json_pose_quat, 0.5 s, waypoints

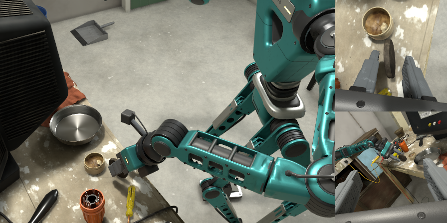R 497 -236 255, 13 99 -7, 91 -15 -39, 94. L 515 266 42, 45 -31 -83, -82 -52 -25, 37. Camera 524 760 721, -15 -70 -70, -99 14 8
{"right": {"position": [0.497, -0.236, 0.255], "rotation": [0.544, -0.635, -0.362, -0.412], "gripper": 0.094}, "left": {"position": [0.515, 0.266, 0.042], "rotation": [0.019, 0.823, -0.490, 0.287], "gripper": 0.037}}

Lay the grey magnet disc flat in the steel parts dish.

{"left": {"position": [0.512, 0.270, 0.040], "rotation": [0.115, 0.864, -0.320, 0.372], "gripper": 0.033}}
